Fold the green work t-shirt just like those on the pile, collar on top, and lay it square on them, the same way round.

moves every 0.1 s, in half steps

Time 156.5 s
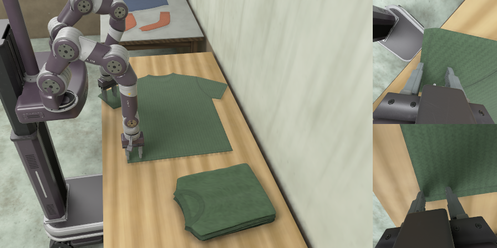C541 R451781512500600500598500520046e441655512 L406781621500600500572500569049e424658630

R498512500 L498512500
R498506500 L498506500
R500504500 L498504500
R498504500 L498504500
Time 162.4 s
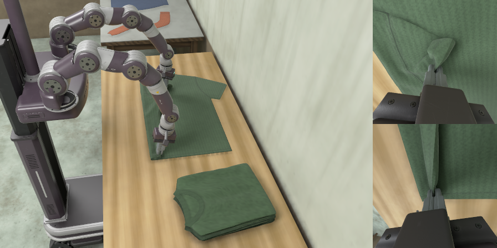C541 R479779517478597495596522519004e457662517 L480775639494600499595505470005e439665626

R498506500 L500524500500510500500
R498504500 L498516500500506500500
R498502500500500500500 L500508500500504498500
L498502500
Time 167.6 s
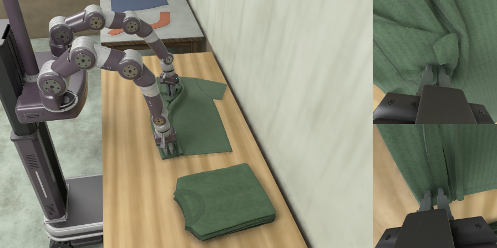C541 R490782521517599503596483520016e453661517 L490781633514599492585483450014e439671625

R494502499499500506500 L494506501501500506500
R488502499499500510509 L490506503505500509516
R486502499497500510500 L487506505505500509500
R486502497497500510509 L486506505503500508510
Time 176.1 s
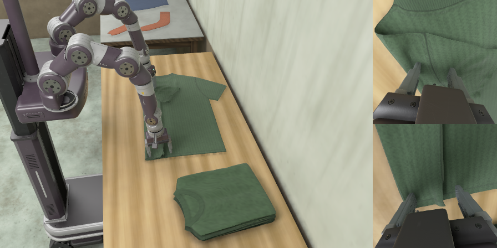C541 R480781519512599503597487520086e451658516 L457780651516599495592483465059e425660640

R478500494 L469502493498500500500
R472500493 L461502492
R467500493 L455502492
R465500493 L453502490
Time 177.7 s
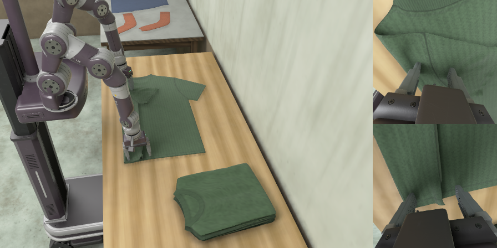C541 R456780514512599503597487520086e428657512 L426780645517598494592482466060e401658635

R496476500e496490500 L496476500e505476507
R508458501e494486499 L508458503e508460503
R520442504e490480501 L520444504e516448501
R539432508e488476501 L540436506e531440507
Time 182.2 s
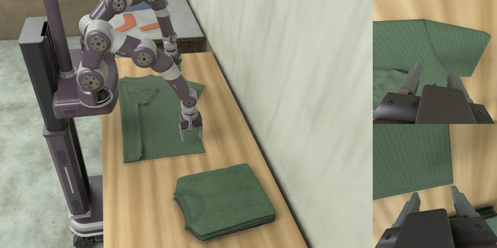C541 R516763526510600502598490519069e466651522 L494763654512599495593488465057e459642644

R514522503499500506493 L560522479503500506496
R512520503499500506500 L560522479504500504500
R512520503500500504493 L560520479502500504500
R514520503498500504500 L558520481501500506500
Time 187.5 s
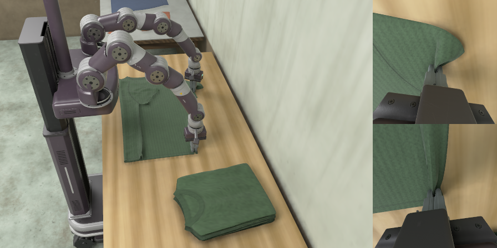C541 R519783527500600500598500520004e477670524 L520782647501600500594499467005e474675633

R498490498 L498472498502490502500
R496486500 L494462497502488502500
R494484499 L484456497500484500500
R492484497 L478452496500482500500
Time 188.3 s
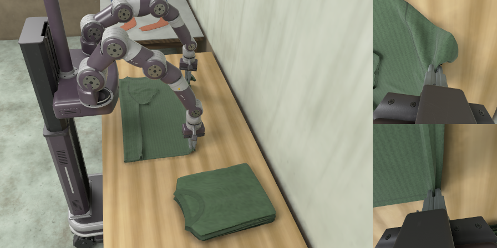C541 R517777526500600500598500520004e474664523 L510763645500600500600500492005e470652632

R480486496 L443462489500478502500
R480486496 L439466488500480500500
R478490496 L435470488500480500500
R478490496 L431476488498478502500
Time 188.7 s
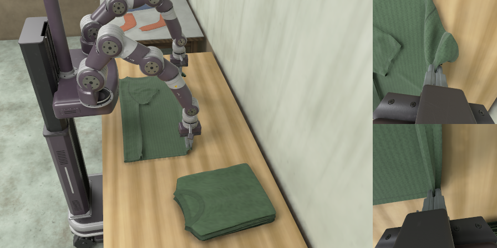C541 R512774526500600500598500520004e472660523 L497756642501600500600499508005e465640631

R476492494 L429482488498478502500
R476494494 L427488485500478502500
R476496496 L427494485500480502500
R476498496 L429500486500480500500
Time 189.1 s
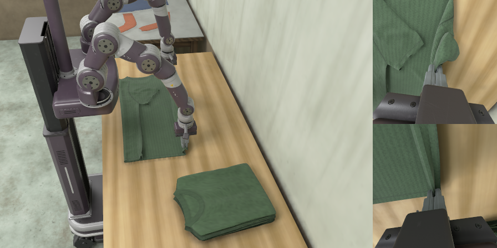C541 R507773525501600500598500520004e469658522 L481754639500600500597500524005e459632631

R476500496 L429506486500478500500
R478500496 L431512488500478502500
R478502494 L433518488500480502500
R480504494 L439522486500480500500
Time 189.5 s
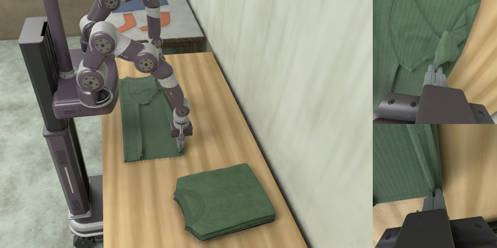C541 R503774524500600500598500520004e467656522 L466758636500600500592500540005e456632632

R482506496 L443528487500480500500
R482508496e506502499 L447532489500480500500
R484510497e508500499 L453538492500478500500
R486512497 L461542492500478500500
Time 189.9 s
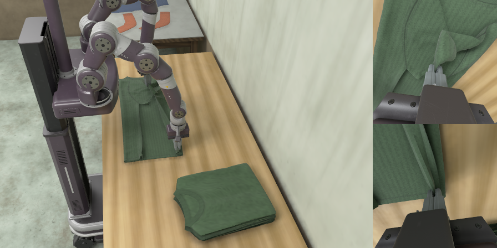C541 R499776523500600500598500520004e468656521 L456766634500600500584500555005e457638634

R490512497 L468544493500480500500
R492510497 L476542496500482500500
R494510499 L484536497500484500500
R496508500 L490530497500486500500
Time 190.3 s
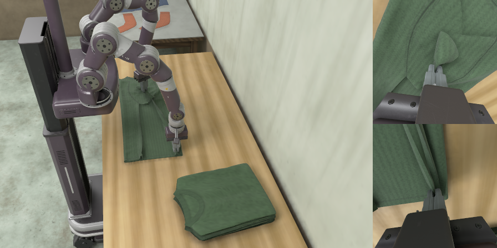C541 R498779523500600500598500520004e468658521 L451775633500600500576500565005e460649637

R498506500 L494524499500490500500
R498504498 L496516500500494500500
L498508500500496500500
R498500500
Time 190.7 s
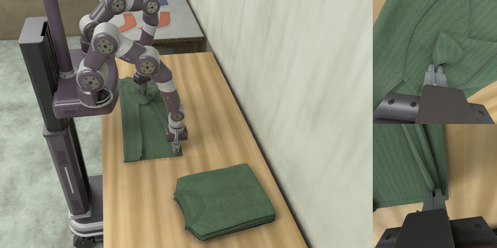C541 R498780523500600500598500520004e468659521 L451779633500600499572501569005e461653638

hold
hold
R498502500 L498500498
R496502500500500500513 L498502498502500498513
R492502497 L494502495
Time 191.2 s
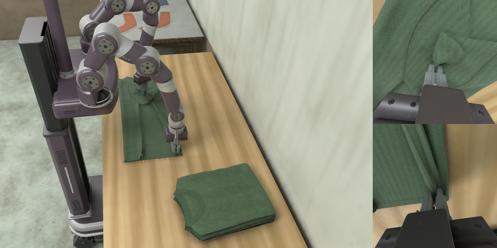C541 R498780523500600500598500520017e468659521 L451779633500600500572500569007e461653637

R488500497500500500504 L491498493500500500515
R490492497 L491492493
R494486497 L494486495
R500478500 L500478500
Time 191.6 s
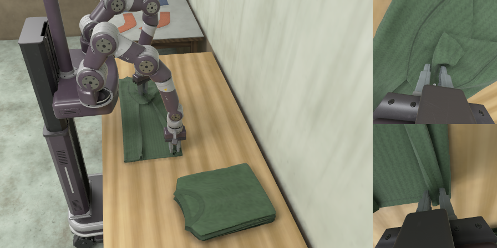C541 R496779522500600500598500520022e468658521 L450778631500600500572500569022e461652636

R504472502500500500495 L505472507500500500496
R516474503 L513474515
R524480504500500500496e518486502 L520482522500500500493e493486505
R524488504 L524490522
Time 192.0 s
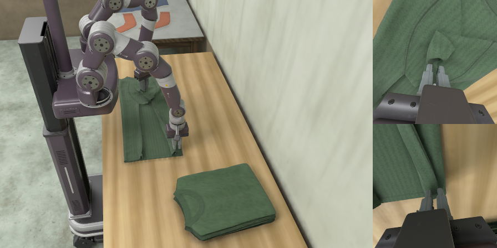C541 R500774523500600500598500520013e468654521 L453773635500600500572500569013e459646637

R520496504 L520496518
L509498511
R500498500 L500498502
hold
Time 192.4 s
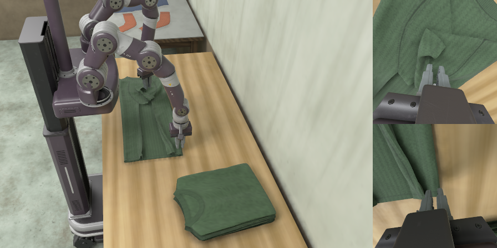C541 R502773524500600500598500520013e470654522 L456772637500600500573500569013e458646639

hold
hold
hold
hold
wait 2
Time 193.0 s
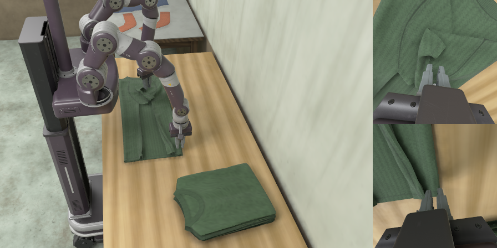C541 R502773523500600500598500520013e470654522 L456772637500600500573500569013e458646639

R492502501500500504500 L503502494498496502500
R486504501499500506500 L507506487496490504500
R482508502499500508500 L510512481493484505500
R478512502497500510500 L510514479491482507500
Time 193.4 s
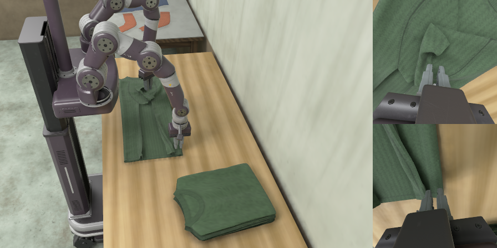C541 R500774524496600499598504520013e471655522 L457774635497600497567504574013e460647637

R484516501497500510500 L505516484491486505500
R492518501499498508500 L501520492494490503500
R496520502 L498520498498494502500
R496520500500500500500 L498520500
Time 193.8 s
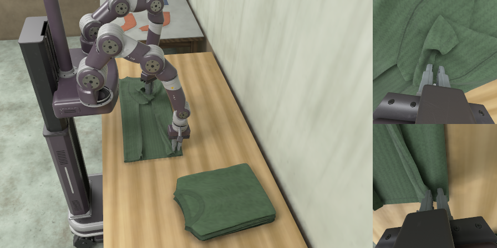C541 R498779524490600498597510520013e473659523 L458778633494600492561510579013e465652639

R496518498 L496518500
R498514498500500498511 L496514498500500500511
R494508499500500496500 L496506496502500498500
R490502499501500494509 L495500493505500494510
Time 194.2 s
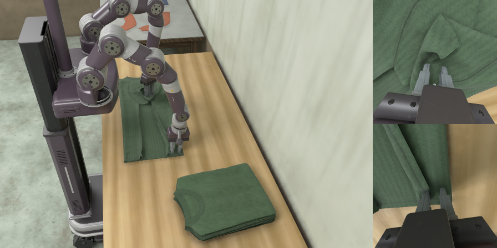C541 R497782524492600498598508520023e473662523 L458781632495600493561509579024e465655638

R488502497501500494500 L491502491506500497500
R488502497502500496510 L491502491504500498510
R486500497502500498500 L491500489502500498500
R488502497500500498509 L491500491502500498510
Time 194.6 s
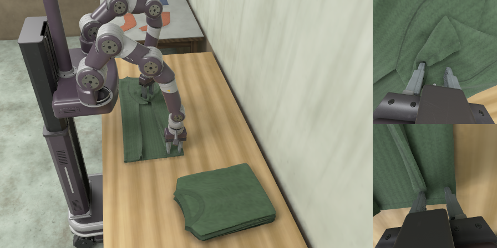C541 R495782524496600499598504520042e471660522 L456781630497600496561505579044e464655635

R486502497 L491500491502500498500
R486500497500500498509 L491500491502500498510
R486500497 L489500489
R486502497500500500510 L491500489500500500510
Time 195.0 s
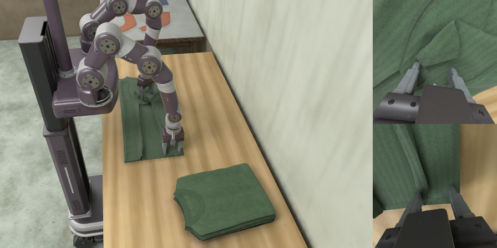C541 R493782523497600499598503520060e470660522 L455781628498600498561503579063e464655633

R486500497 L491500489
R486500497500502500509 L491500491500500500510
R486500497 L491500491
R486500497500500500509 L491500491500500500510
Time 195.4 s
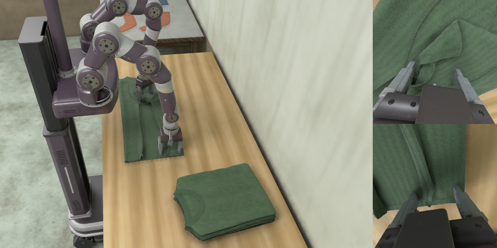C541 R491782523498600499598502520079e469659522 L454782626498600498561503579083e465656631

R486500497 L489500489
R486500497 L491500491500500500500
L495500493
hold
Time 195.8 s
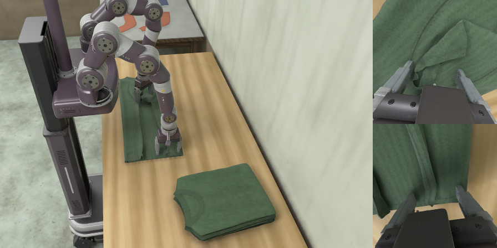C541 R489782522499600500598501520088e468658522 L452782625499600499561502579093e465656629

R496500500
L496500500
hold
R498498500 L496496500
R498486500 L496486500
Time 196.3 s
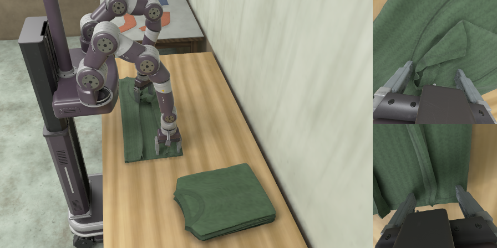C541 R489782522498600499598502520088e468658522 L452781625499600498561502579093e465656629

R498474500 L498474500
R498464500 L500464500
R498462500500500500462 L500462500500500500460
R506472505 L502472502498500502460
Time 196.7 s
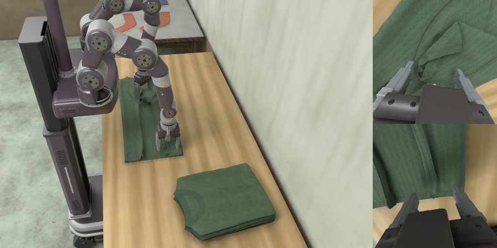C541 R489774522498600499598502520061e466652521 L452774625499600498561502579073e463649629

R513484509500500502460 L505484507496500504460
R515494509500500502464 L509496511496500502460
R513502509 L511504511498500500466
R507514507 L503514506
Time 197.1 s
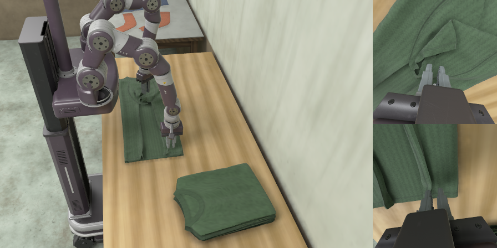C541 R492774525497600499598503520014e467652523 L454774627497600496561505579014e462647632

R500522500 L500522502
R498530498 L498530500
R498532500 L498532500
R498526500 L498526500
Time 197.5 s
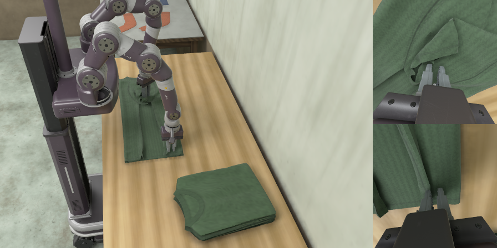C541 R492781525497600499598503520014e469657523 L454780627497600496561505579014e464654633

R498518500500500498509 L498518498502500500509
R494508499 L494508495
R488500497500500498510 L493500493502500498510
R486502497 L491502491502500498500
